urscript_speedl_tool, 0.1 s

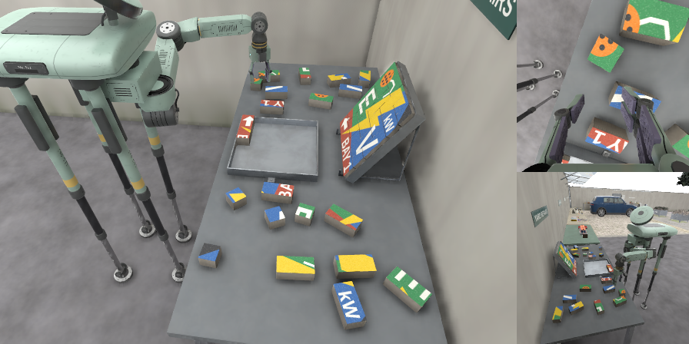R -6 764 1378, 0 100 0, 95 0 31, 61. Base. Camera 858, -1 71 71, 100 2 0

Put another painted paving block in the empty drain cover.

speedl(in_tool([0.000, 0.000, 0.000, 0.00, 0.00, 0.00]), a=5)
rq_move(126)
set_base([0.151, 0.134, 0.48])
